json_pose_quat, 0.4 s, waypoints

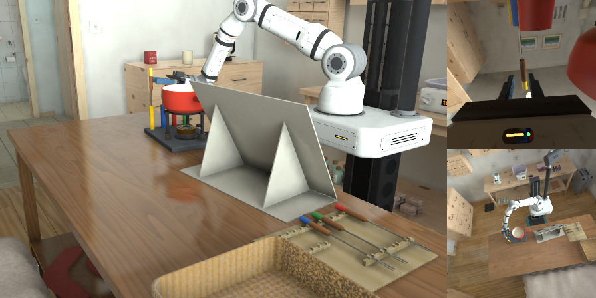R 467 -534 202, 98 9 17, -9 100 -2, 30. Base. Camera 1126 914 449, -53 -79 -31, -83 55 1
{"arm": {"position": [0.467, -0.534, 0.202], "rotation": [0.765, -0.035, 0.642, 0.029], "gripper": 0.030}, "base": [0.000, 0.000, 0.000]}

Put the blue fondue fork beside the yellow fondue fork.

{"arm": {"position": [0.429, -0.470, 0.280], "rotation": [0.708, -0.205, 0.674, -0.040]}}
